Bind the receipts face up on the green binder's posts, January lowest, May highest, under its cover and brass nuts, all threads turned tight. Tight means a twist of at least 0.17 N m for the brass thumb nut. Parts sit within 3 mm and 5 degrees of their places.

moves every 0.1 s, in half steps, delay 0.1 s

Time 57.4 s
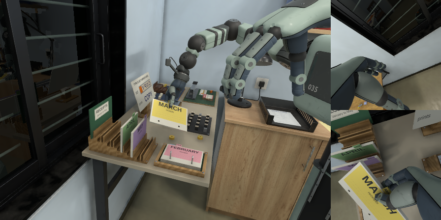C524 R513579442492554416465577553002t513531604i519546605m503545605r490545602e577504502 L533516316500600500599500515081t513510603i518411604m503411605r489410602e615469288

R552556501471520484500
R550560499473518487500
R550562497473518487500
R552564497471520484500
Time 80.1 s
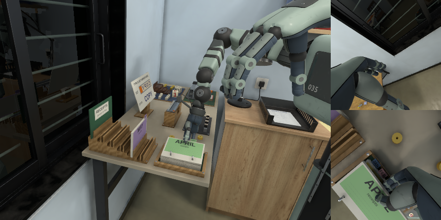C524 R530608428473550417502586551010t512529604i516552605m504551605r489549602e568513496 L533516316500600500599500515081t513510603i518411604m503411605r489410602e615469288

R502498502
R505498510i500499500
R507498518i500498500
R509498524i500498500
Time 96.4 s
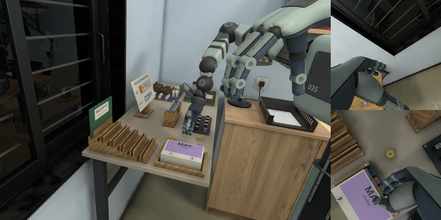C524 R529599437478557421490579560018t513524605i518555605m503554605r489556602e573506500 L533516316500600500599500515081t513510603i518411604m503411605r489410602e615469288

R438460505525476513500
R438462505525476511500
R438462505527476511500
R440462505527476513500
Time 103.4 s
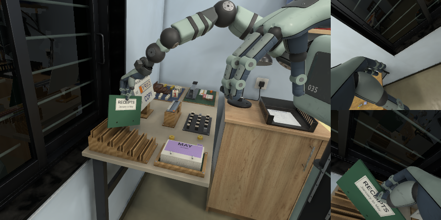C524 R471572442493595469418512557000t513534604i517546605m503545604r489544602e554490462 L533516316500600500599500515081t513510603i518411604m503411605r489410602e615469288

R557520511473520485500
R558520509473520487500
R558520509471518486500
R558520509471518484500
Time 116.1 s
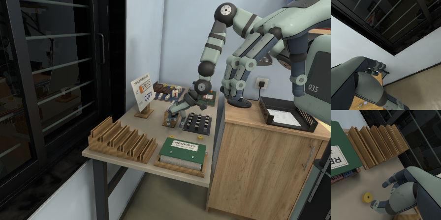C524 R520605454501600500400501496021t513516605i513563606m505536562r492534556e561491479 L533516316500600500599500515081t513510603i518411604m503411605r489410602e615469287

R498526508500472500500
R500514502500484500500
hold
hold
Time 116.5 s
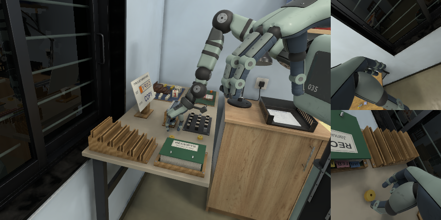C524 R519610456500600500403500478021t513516605i513563606m505536562r492534556e561497483 L533516316500600500599500515081t513510603i518411604m503411605r489410602e615469288

hold
R502500500
R500512500
R498524500
R498530498
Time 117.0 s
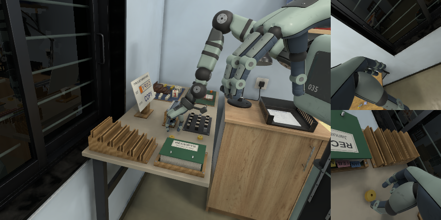C524 R519611456500600500403500478021t513516605i513563606m505536562r492534556e561498483 L533516316500600500599500515081t513510603i518411604m503411605r489410602e615469288

R500530498498500500500
R502524500
R502518500
R504510500
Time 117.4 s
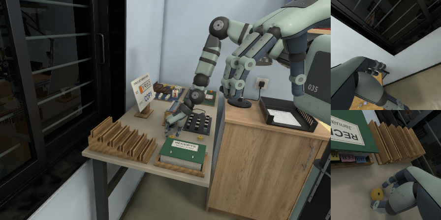C524 R518618456500600499403500478021t513516605i513563606m505536562r492534556e559504482 L532516316500600500599500515081t513510603i518411604m503411605r489410602e615469288

R502504500
hold
Rt500503500i500498500
Rt500506500i500495500
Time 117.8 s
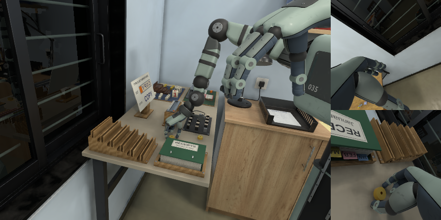C524 R519619456500600499403500478021t513516605i513563606m505536562r492534556e558505482 L533516316500600500599500515081t513510603i518411604m503411605r489410602e615469288

Ri500495500
Rt500506500i500494500m500500501
Rt500505500i500494500
Rt500505500i500494500
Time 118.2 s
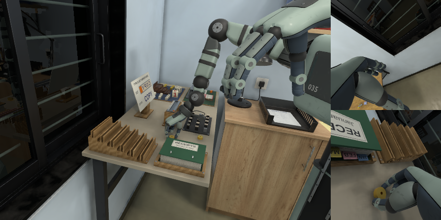C524 R519619456500600499403500478012t513522605i513558606m505536562r492534556e558505482 L533516316500600500599500515081t513510603i518411604m503411605r489410602e615469288

R502498500t500504499i500496499m500501500r500500499
Rt501509497i501491497m500500498r500500498
Rt501515495i502486495m500500497r500500497
hold
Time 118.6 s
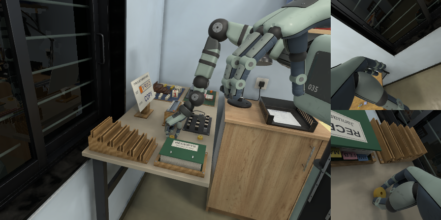C524 R519619456500600499403500478010t513523605i513555606m505537562r492534555e558505482 L533516316500600500599500515081t513510603i518411604m503411605r489410602e615469288

Rt501516495i502486495m500500497r500500498
Rr500500498
Rm500500497r500500498
hold
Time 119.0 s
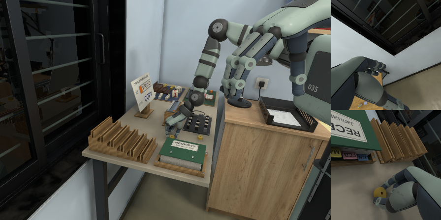C524 R519619456500600499403500478009t512524604i513555605m505536558r492534552e558505482 L533516316500600500599500515081t513510603i518411604m503411605r489410602e615469288

Rt502515496i502485496m500500497r500500498
hold
hold
Rm500501498r500501498
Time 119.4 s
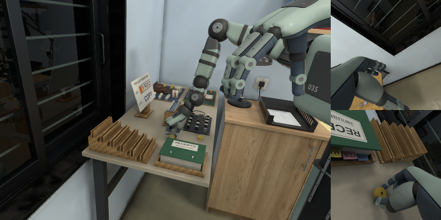C524 R519619456500600499403500478009t512524605i513555606m505536555r492534550e558505482 L533516316500600500599500515081t513510603i518411604m503411605r489410602e615469288

hold
R502496500
R502480500
R502464498500496500500t503515495m500500499r500501499
R501450488500480500500
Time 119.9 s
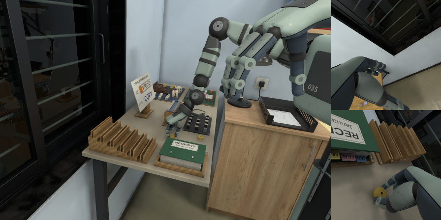C524 R518617456500600499403500477010t512524605i513555606m505537553r492535548e559504482 L532516316500600500599500515081t513510603i518411604m503411605r489410602e615469288

R501442478502460500500
R500442468502442500500
R500448460500428500500
R498450454500418500500e503474486
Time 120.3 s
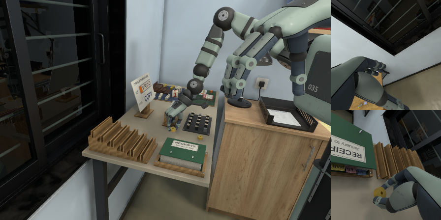C524 R518605450501600500415501447009t513524604i513555606m505537552r492536547e561494482 L533516316500600500599500515081t513510603i518411604m503411605r489410602e615469288

R499450450500412502500e495480476
R499462448500410500500
R501476446500410500500
R501488442500410500500
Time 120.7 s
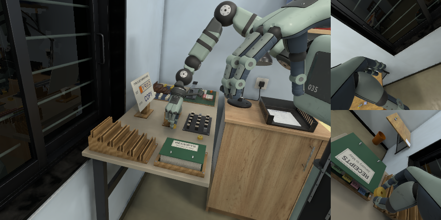C524 R517597440500600500466500406009t513524604i513555606m505537552r492536547e560490476 L533516316500600500599500515081t513510603i518411604m503411605r489410602e615469288

R501496440500408500500
R501500442500410498500
R501502442500412498500
R501504444500412500500
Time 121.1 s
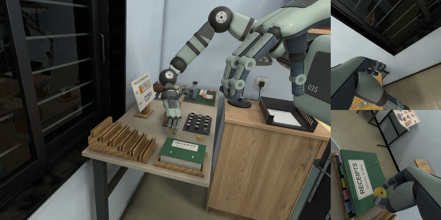C524 R517596427500600500533500405009t513525604i513555606m505537552r492536547e552495462 L532516316500600500599500515081t513510603i518411604m503411605r489410602e615469288

R501506448500412500500
R502506454500414500500
R502506458500422500500
R502506466500434500500
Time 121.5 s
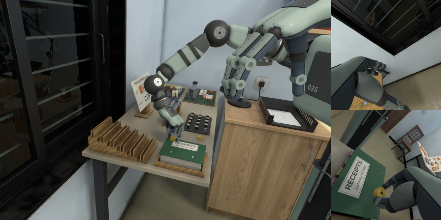C524 R516597416500600500583500444009t513525604i513555606m505537552r492536547e547507447 L533516316500600500599500515081t513510603i518411604m503411605r489410602e615469288

R501506472500448500500t501514496i502485495r500501500
R503502482500464500500
R503500490500478500500
hold
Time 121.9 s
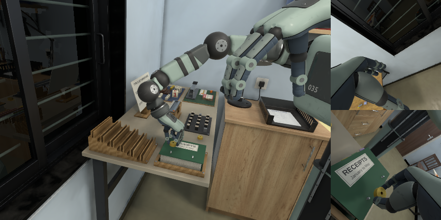C524 R516598410501600500597499476010t513524604i513555605m505537552r492537547e547516437 L533516316500600500599500515081t513510603i518411604m503411605r489410602e615469288

R504500500500498502500
hold
hold
hold
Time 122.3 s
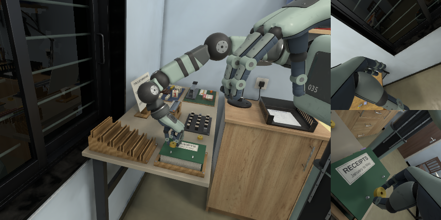C524 R516599410500600500598500478010t513524605i513555605m505537552r492537547e547517436 L533516316500600500599500515081t513510603i518411604m503411605r489410602e615469288

hold
R504498504
R504498506
hold
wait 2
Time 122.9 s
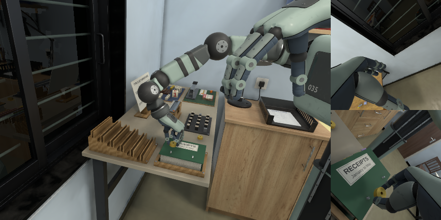C524 R516599410500600500598500478010t513524605i513555605m505537552r492537547e547517436 L533516316500600500599500515081t513510603i518411604m503411605r489410602e615469288

R504502502
R502506502
R500508504
R500508504
R502510504
